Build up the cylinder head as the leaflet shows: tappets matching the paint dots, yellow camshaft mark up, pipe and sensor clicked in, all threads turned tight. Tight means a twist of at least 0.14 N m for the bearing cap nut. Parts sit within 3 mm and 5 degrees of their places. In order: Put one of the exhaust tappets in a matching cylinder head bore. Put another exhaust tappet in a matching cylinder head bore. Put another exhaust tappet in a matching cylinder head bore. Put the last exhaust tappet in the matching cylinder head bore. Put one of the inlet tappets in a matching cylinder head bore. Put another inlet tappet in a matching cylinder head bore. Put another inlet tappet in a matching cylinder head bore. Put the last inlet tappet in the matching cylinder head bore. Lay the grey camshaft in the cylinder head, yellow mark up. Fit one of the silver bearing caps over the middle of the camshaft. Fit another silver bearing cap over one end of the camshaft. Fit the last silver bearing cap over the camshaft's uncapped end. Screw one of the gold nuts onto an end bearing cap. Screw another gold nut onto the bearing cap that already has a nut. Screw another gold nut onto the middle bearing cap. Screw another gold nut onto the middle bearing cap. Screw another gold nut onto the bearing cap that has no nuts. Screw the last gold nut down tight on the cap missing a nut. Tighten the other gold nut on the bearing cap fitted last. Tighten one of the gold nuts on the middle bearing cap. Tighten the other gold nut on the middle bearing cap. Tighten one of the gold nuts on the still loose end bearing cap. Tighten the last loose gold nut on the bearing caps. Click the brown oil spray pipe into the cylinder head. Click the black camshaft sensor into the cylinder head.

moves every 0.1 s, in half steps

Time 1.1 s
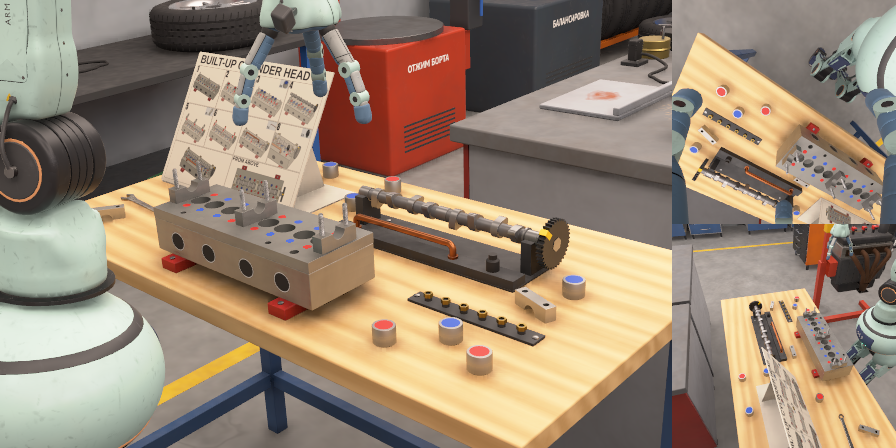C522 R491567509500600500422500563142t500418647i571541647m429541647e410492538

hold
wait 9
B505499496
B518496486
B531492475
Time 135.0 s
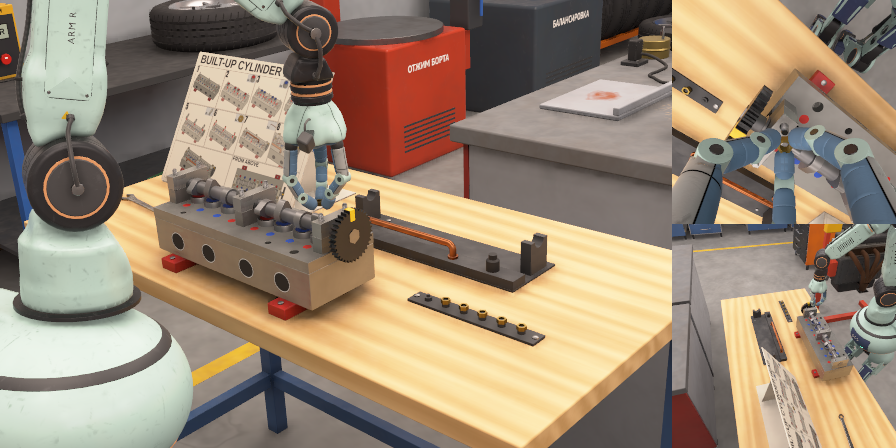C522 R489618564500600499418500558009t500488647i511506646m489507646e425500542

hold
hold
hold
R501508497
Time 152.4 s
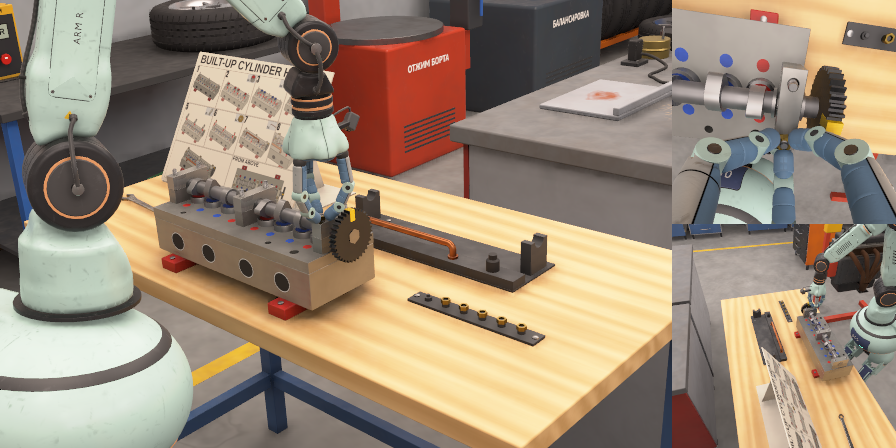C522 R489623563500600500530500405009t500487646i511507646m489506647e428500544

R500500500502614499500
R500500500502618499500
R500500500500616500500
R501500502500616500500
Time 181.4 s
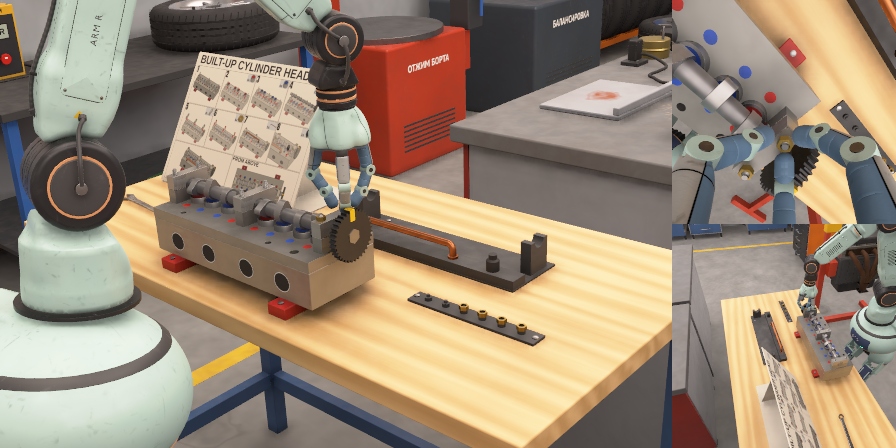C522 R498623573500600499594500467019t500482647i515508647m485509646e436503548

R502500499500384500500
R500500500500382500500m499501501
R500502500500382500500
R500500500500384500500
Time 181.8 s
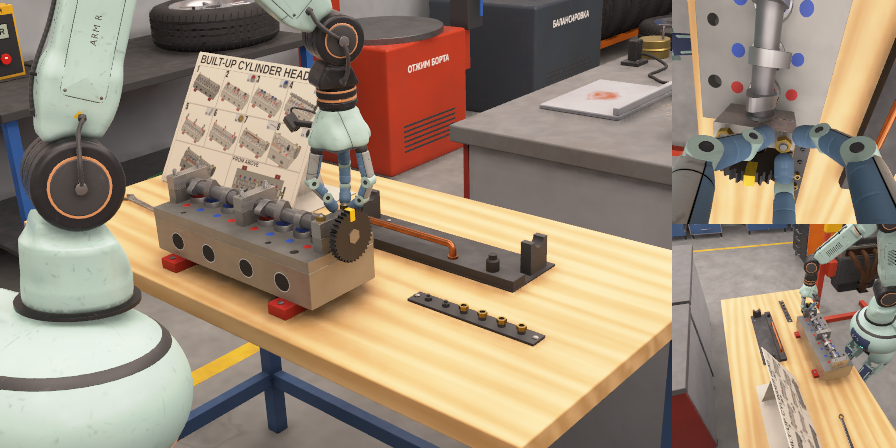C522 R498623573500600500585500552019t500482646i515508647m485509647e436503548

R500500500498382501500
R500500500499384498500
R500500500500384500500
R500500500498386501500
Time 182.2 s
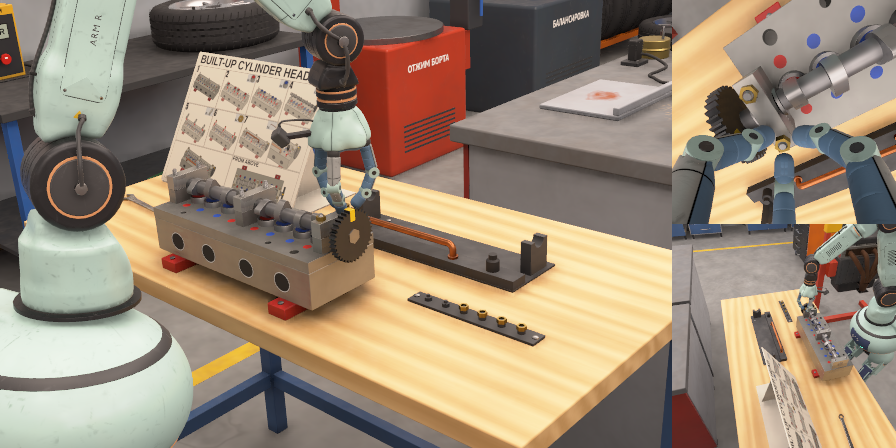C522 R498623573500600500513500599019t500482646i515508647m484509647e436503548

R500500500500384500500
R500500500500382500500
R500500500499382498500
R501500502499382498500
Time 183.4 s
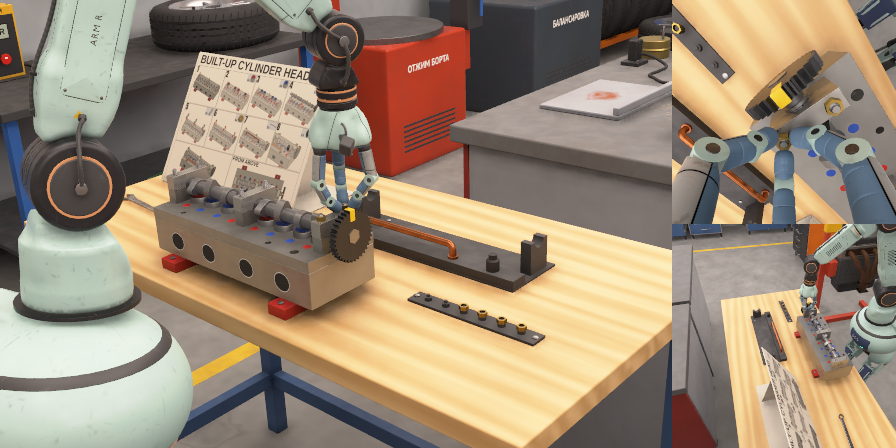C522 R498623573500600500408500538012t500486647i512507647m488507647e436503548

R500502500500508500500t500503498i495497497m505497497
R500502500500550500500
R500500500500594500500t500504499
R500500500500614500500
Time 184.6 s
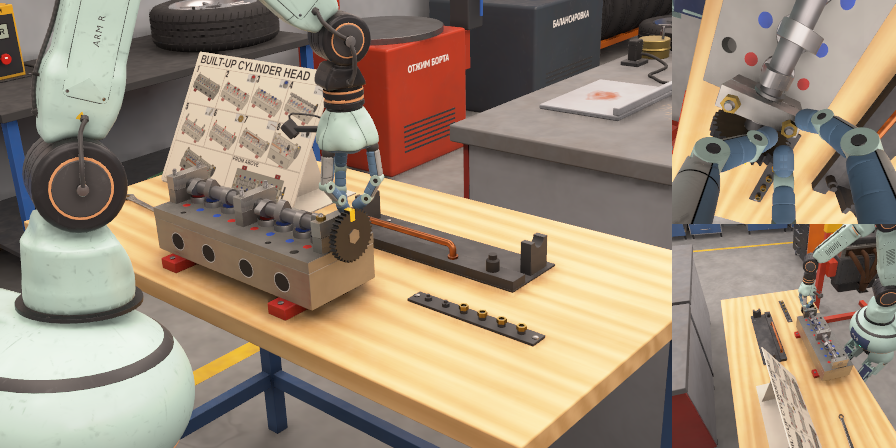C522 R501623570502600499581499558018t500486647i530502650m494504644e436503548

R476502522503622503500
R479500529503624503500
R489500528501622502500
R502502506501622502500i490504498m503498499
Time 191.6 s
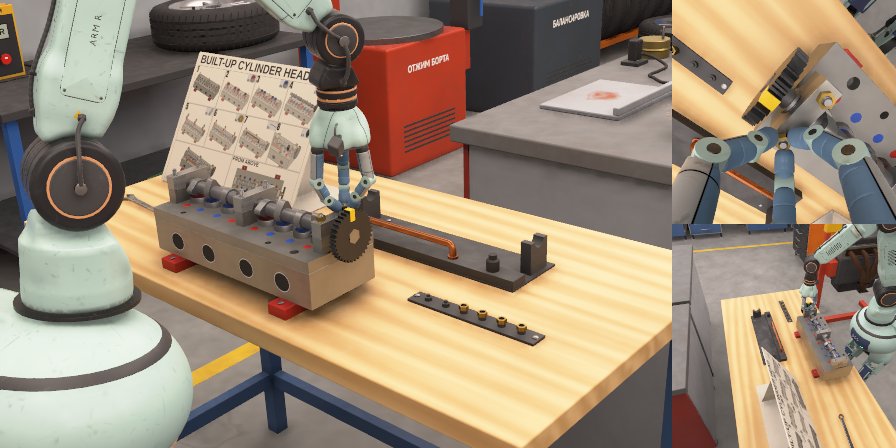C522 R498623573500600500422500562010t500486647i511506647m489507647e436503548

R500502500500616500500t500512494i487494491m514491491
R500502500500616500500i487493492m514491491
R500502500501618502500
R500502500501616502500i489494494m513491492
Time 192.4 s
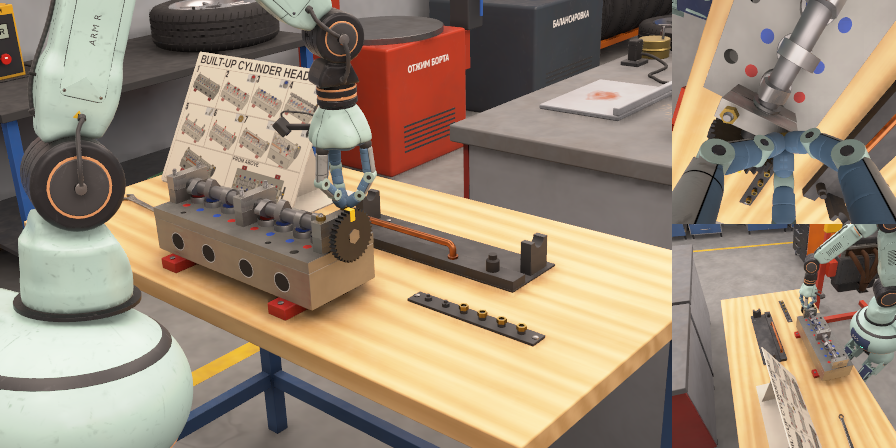C522 R498622573501600500577500564000t500493644i507504644m492504645e436503548

R499506498501616502500
R497506499500618500500
R498508501500618500500
R498508501501616502500
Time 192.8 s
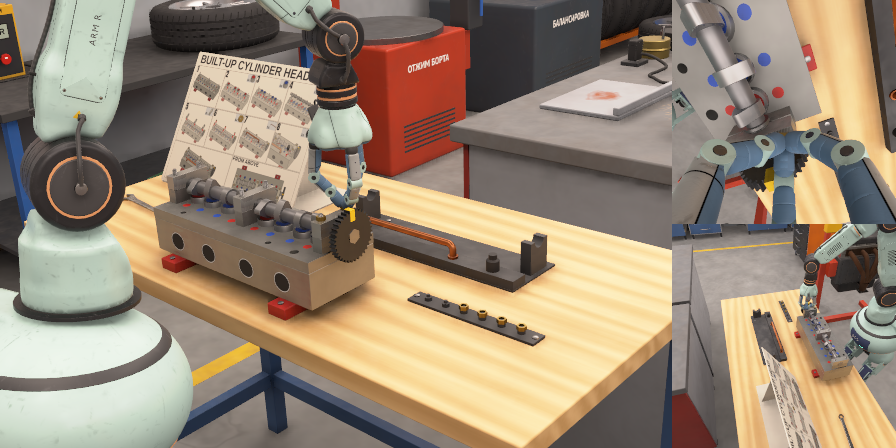C522 R498622572500600500598499481000t500493644i507504645m493504645e436503548

R500508500501618502500
R498508501500616500500
R498508501500616500500
R498508501502616499500
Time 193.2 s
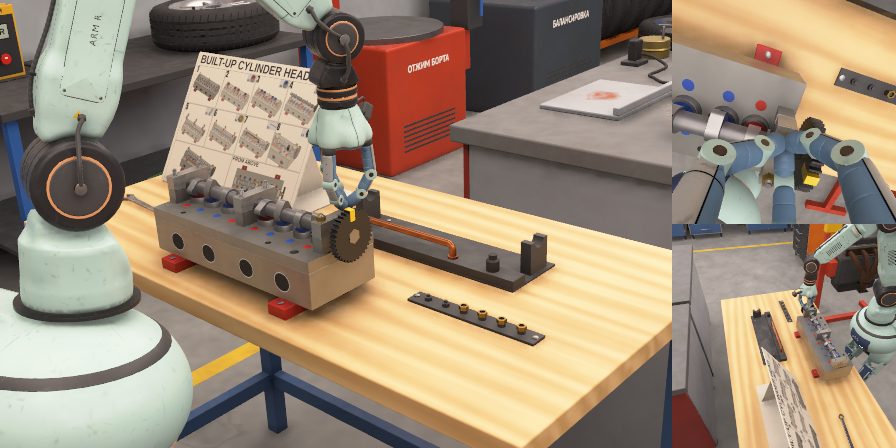C522 R498622572500600500546500411000t500493644i507504645m493504645e436503548

R498508501500616500500
R498508501501618502500
R500508500501616502500
R500508500500618500500
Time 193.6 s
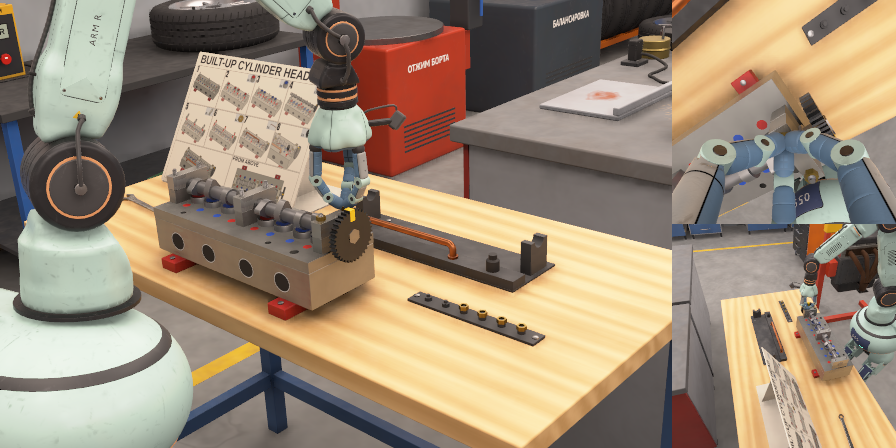C522 R498622572500600500460500408000t500493644i507504645m493504645e436503548

R501508502500616500500
R501508502500586500500
R500508500500540500500
hold
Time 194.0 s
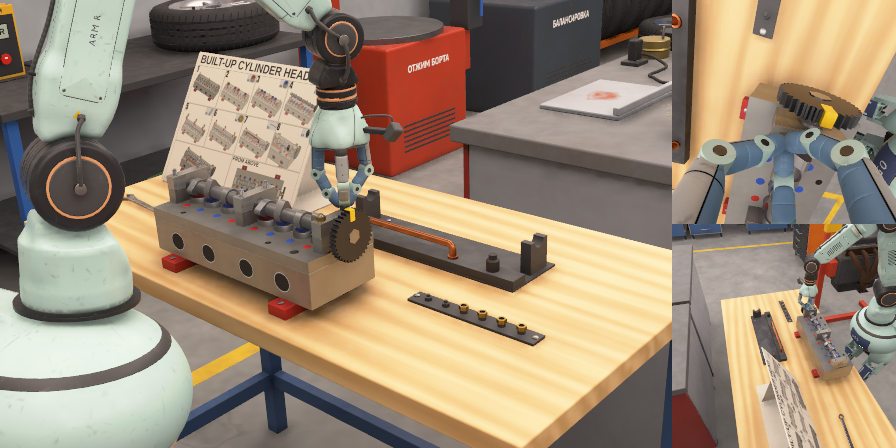C522 R498622572500600500415500448000t500493644i507504645m493504645e436503548

hold
R500500500500500500500
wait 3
Rt500505497i491495494m511494493
Rt500502498i495497496m507496495
Rt500494501i502502500m498501499
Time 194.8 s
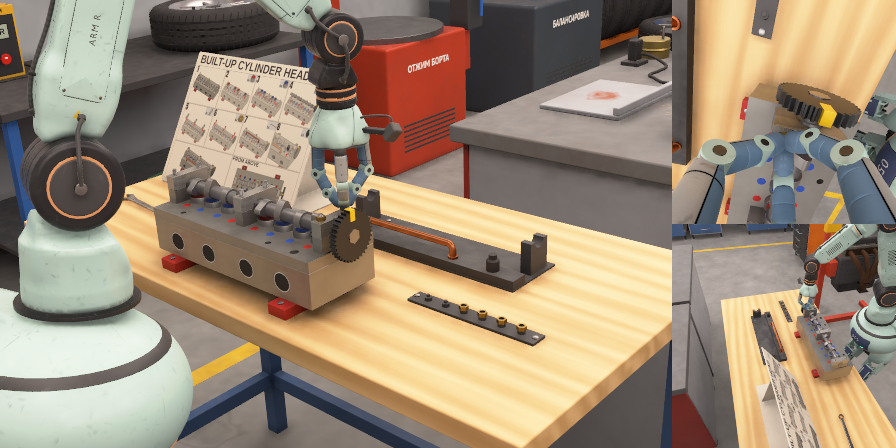C522 R498622572500600500414500448000t500493644i507504645m493504645e435503548

Rt500489502i508505502m492505501
Rt500488503i510506503m490506502
Ri507504502m492505502
Rm497502501
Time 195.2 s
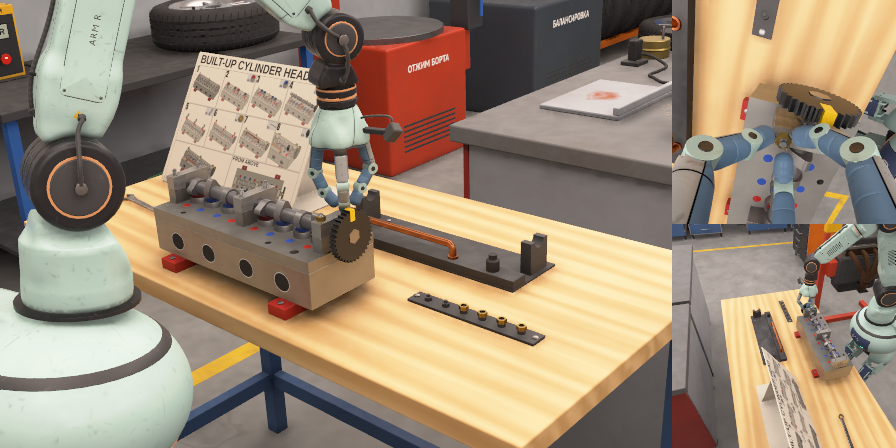C522 R498622572500600500415500448020t500481647i515509647m484509646e435503548

Rt500499500
R500498500t500501500
R500482500500498500500t500501500
R507466502500494500500
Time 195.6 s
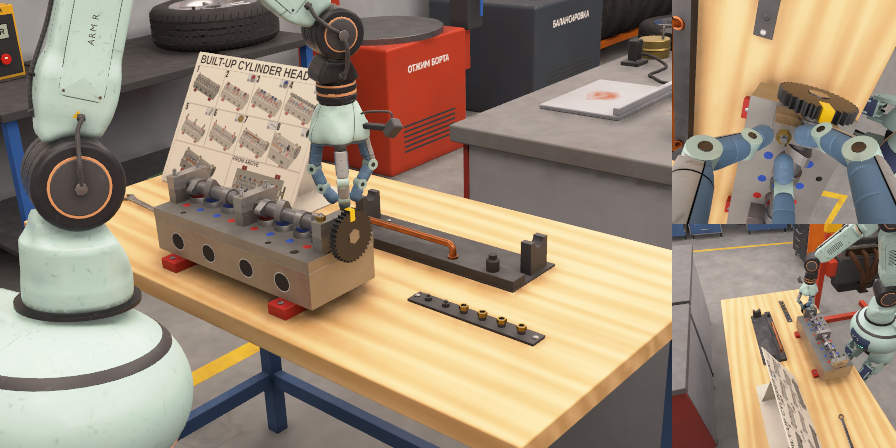C522 R498620572501600500415500447021t500481647i516509647m484509647e434503547

R539480503500462500500
R576508504500424500500
R600532500500402500500
R605544491500390500500
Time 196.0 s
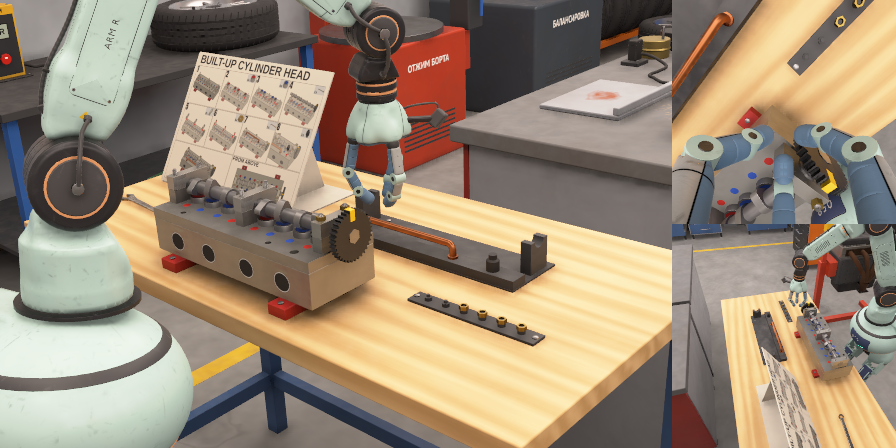C522 R515622573500600500460500408021t500481647i516509647m484509647e445507550

R597548473499388498500
R588548455499388498500
R579552435499390498500
R568558424501394497500
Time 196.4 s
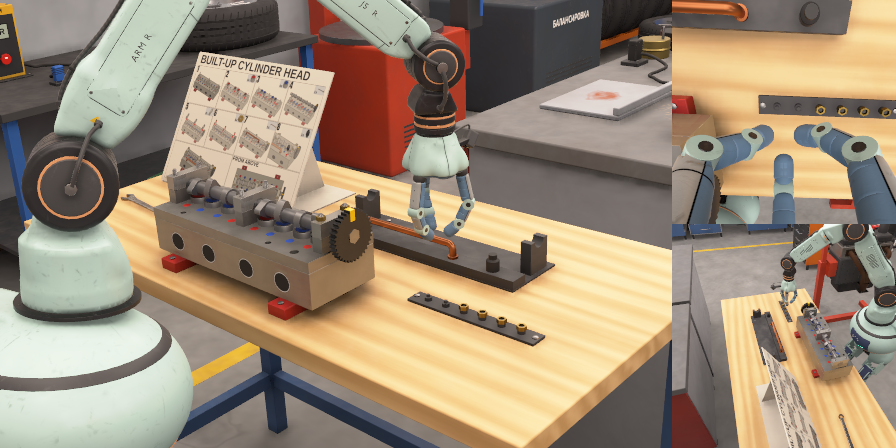C522 R534634561499600500542500409021t500481647i516509647m484509647e464517550

R551568435501416497500
R536578453499442498500
R520572474499466498500
R507554491499486498500
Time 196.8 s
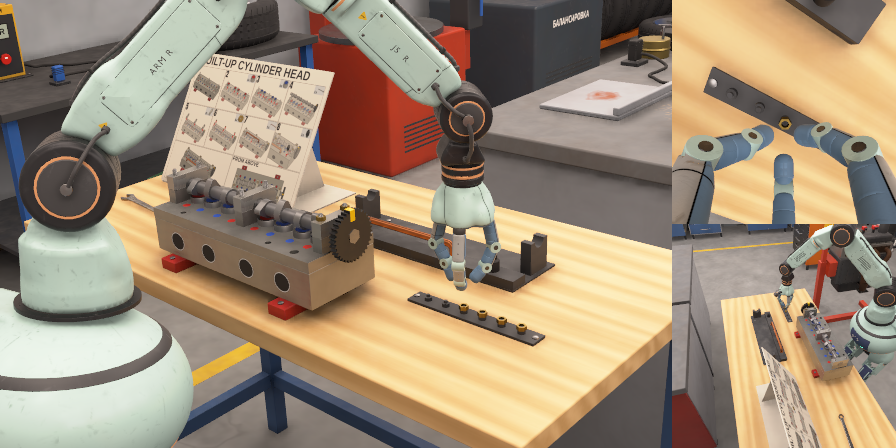C522 R541649552499600500573501431021t500481647i516509647m484509647e476526547

R499528498
hold
hold
hold
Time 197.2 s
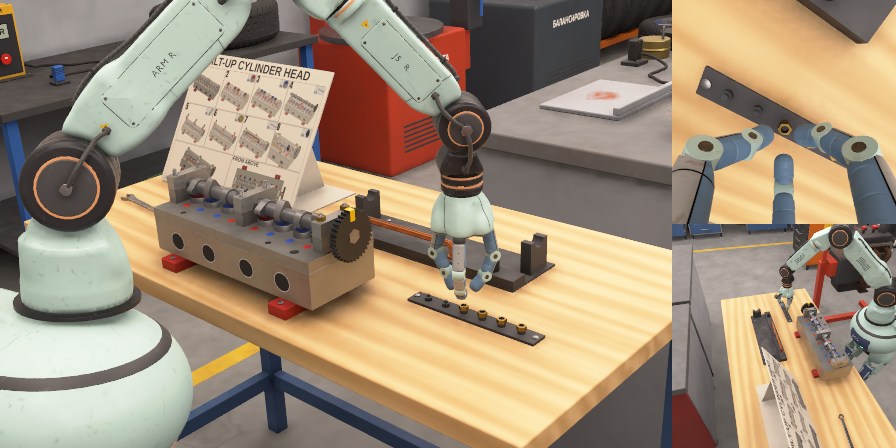C522 R540651552500600500573500432021t500481647i516509647m484509647e477528548

R500518500t500501500i499500500m501500500
R500534500500502500500
R502536499
R502528499
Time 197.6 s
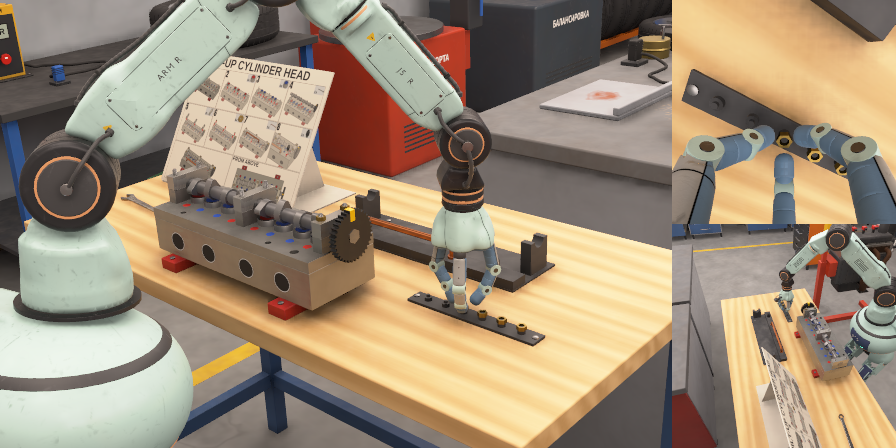C522 R540658552499600500572500431020t500482647i516509647m484509647e480531548

R500516500
hold
hold
hold
Rt500505500i496497500m504497500
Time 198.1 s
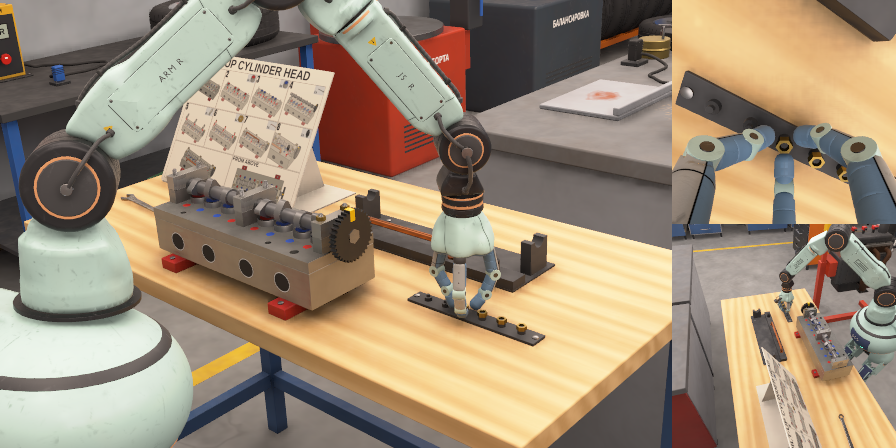C522 R540659552500600500572500431019t500482647i515509647m485509647e481532548

hold
Rt500505500i495497500m504497500
Rt500502499i497498499m503499499
Rt500505497i493496496m507496496
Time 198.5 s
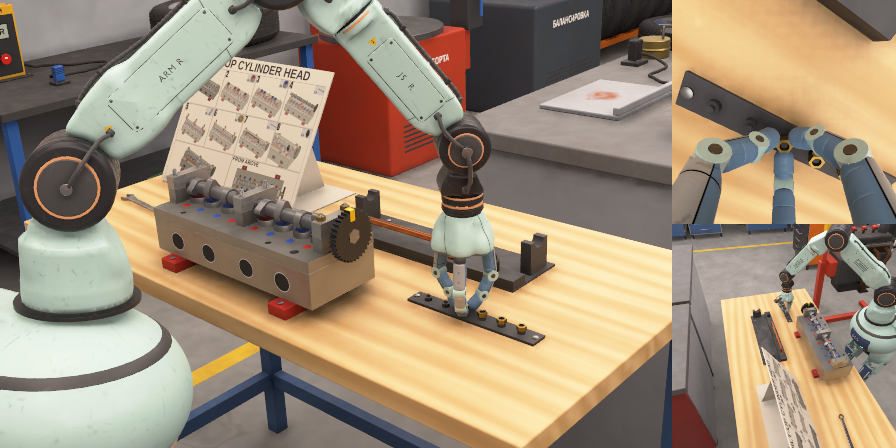C522 R540659552500600500572500431010t500487647i512507647m488507647e481532548

Rt500505497
R500488500t500506498
R500464500t500505498i494496497
R493438509500488500500
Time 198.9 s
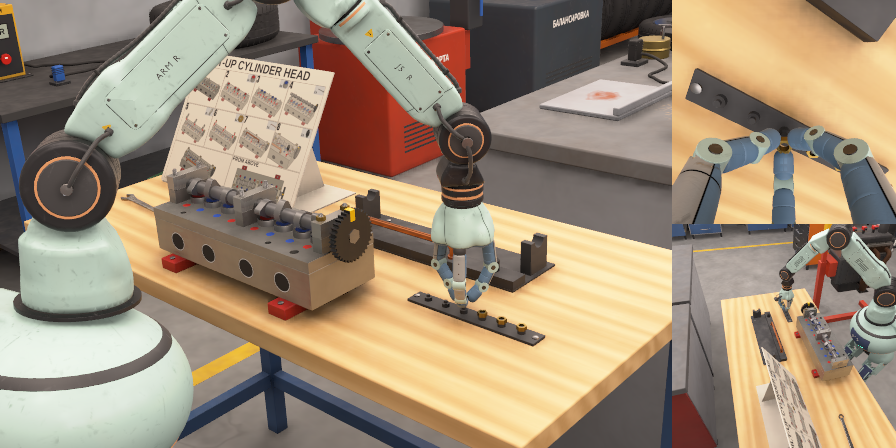C522 R540653552500600500573500432009t500488646i511506646m489506646e479530548

R482416521500466500500
R470420541500436500500
R456444561500408500500
R448462572500390500500
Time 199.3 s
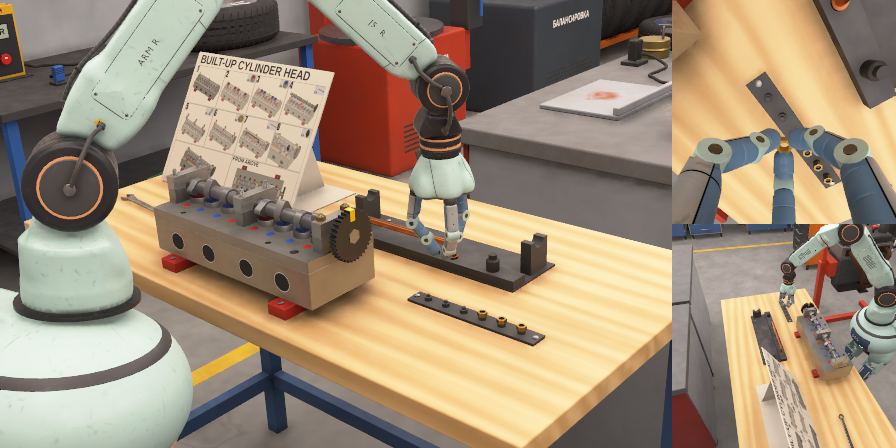C522 R533639563501600500598499482009t500488646i511506646m489506646e468520550

R446472575500386500500
R448478572500388500500
R445478571500384500500
R441478566498384501500
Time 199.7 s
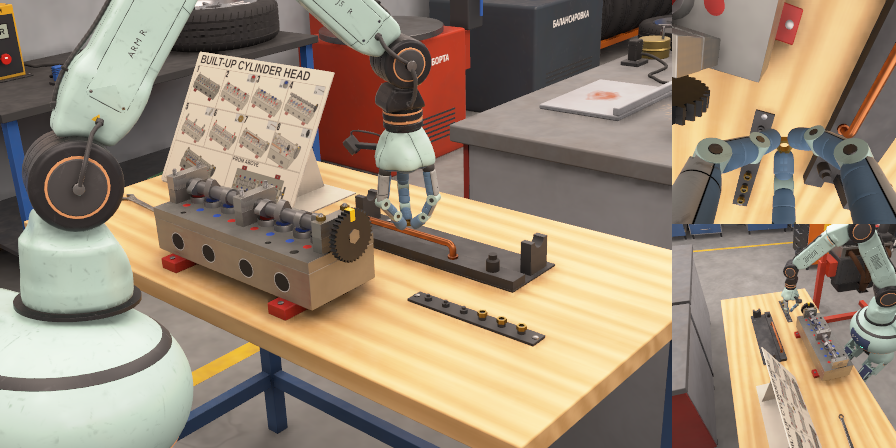C522 R520633579501600500577499564009t500488646i511506646m489506646e458515555

R440478558498386501500
R438478552500386500500
R432478546500384500500
R428478537501386502500
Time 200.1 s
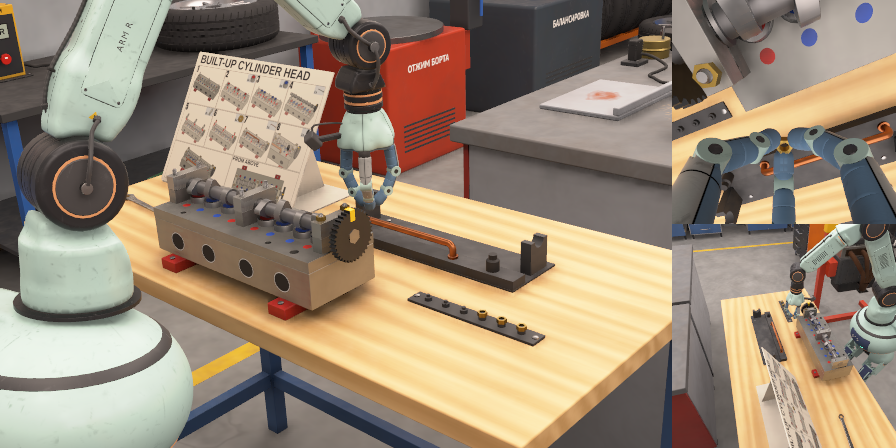C522 R506628590501600500499500600009t500488646i511506646m489506646e448510557

R426478529501388502500
R423478524500386500500
R419478517498386501500
R414478510498386501500
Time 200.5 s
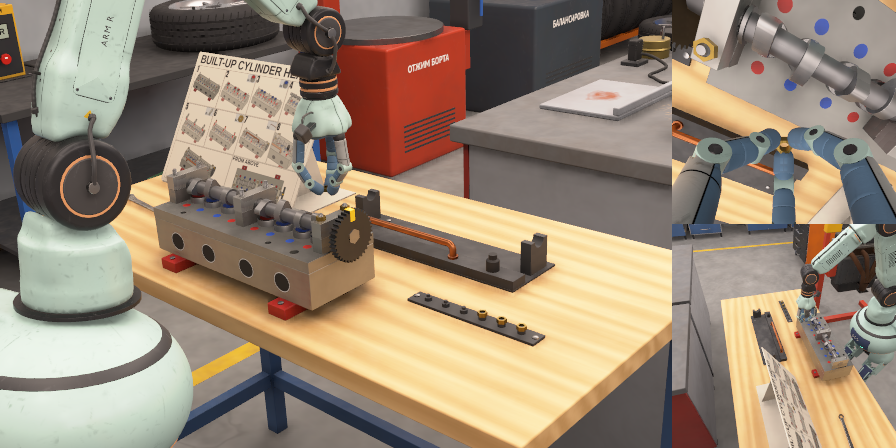C522 R488623595501600500423501564009t500488646i511506646m489506646e436505554

R411478502500384500500
R410478499500386500500
R409478497498386501500
R411480496498388501500
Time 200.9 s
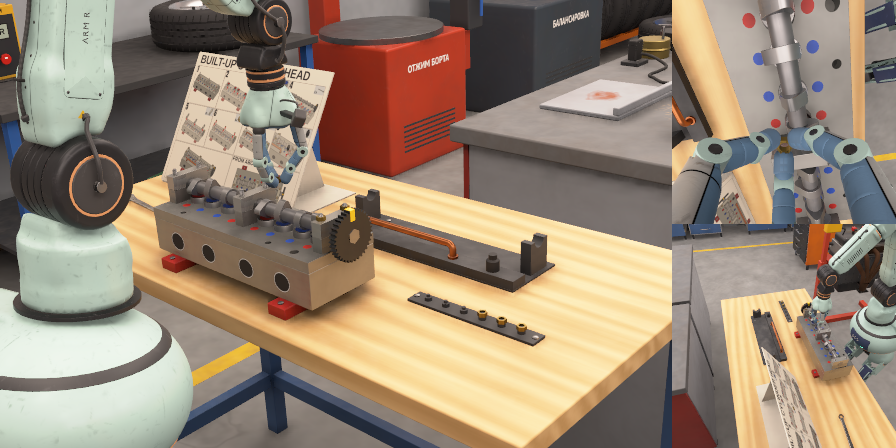C522 R468618595501600500402501481009t500488646i511506646m489506646e424500546

R418482498499396503500i493497497
R435492498499418503500
R460510500501446502500
R479518501501474502500
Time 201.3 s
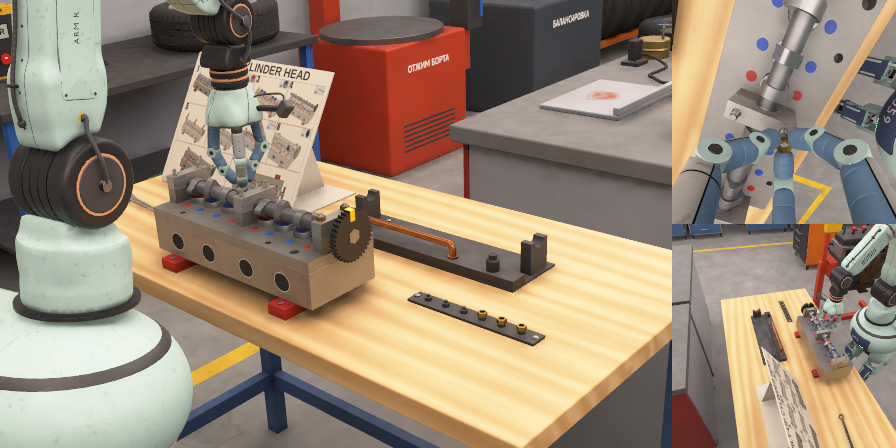C522 R456618594501600501425501434009t500488646i511507647m489506646e418498539

R494510500501492502500
hold
R500500500500500500500
hold
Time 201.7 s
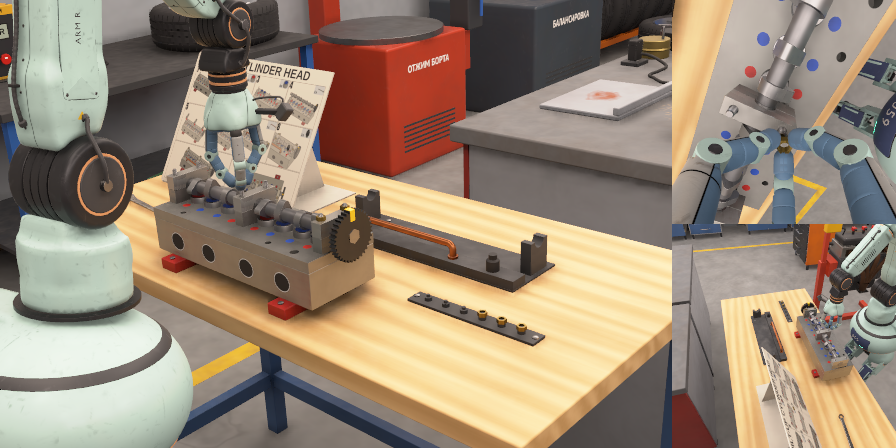C522 R456619594500600501427501432009t500488646i511507647m489506646e418498539

hold
R503508501
R503514503
R501514504
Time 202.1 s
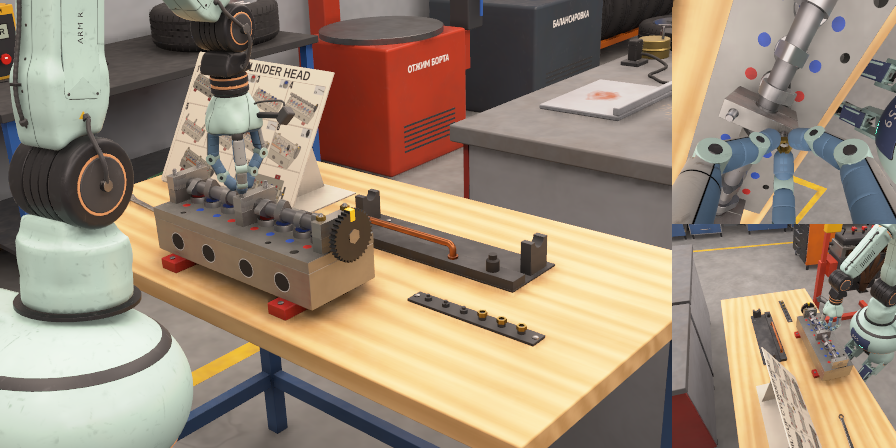C522 R456621595500600500426501432009t500488646i511507647m489506646e419499541

R501510502
R500508500
R500508500500502500500
R500506500500516500500
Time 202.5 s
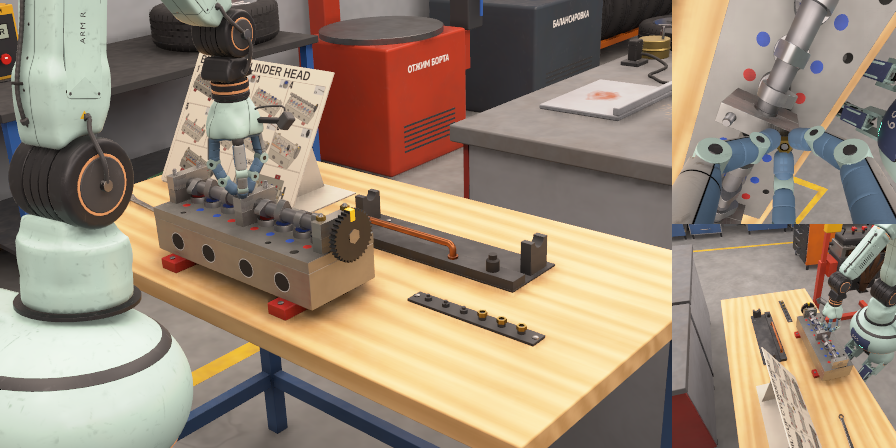C522 R456623595500600500425500434009t500488646i511506646m489506646e420499542

R500502500500532500500i493495496
R501502502500552500500
R501502502500572500500
R501502502500590500500
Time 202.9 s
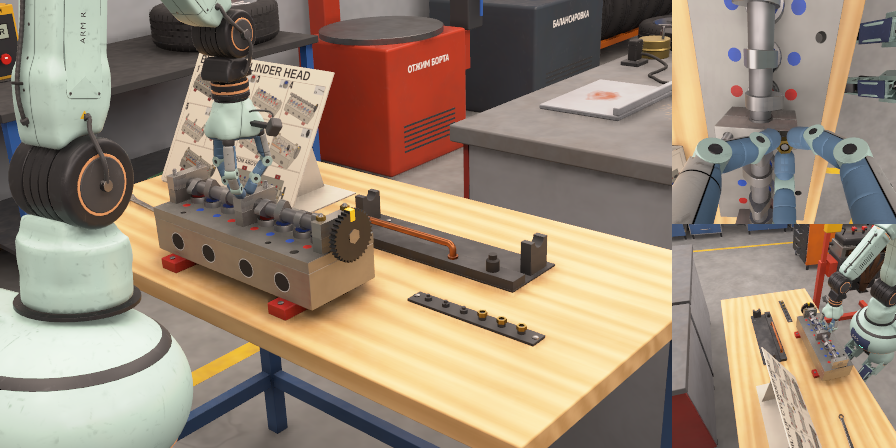C522 R456623595501600500404501474009t500488646i512505646m489507646e421499543

R500502500501604502500i492498497m505495498
R500502500503608501500
R501502502500610500500
R499502503500610500500
